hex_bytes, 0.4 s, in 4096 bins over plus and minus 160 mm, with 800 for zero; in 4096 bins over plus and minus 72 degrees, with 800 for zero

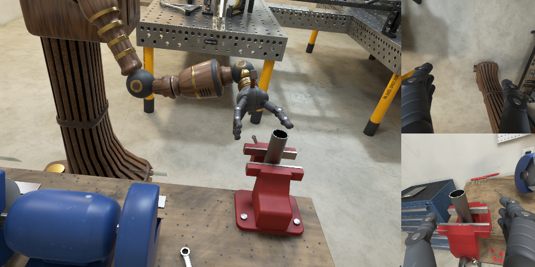R 206 421 646, 15 22 -96, -98 13 -13, 121, tips 0 -71 145, 23 67 147, 0 68 147, -23 67 147. L 56 301 1605, 0 100 0, -5 0 -100, 126, tips 0 76 145, 23 -74 147, 0 -74 147, -23 -74 147. Camera 1502, 5 58 81, 100 -9 0

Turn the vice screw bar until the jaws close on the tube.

6A788867A75B78698200080080080080083E7F48008327F480083D7F4800800800800800800000800800800800800800800800800800800800
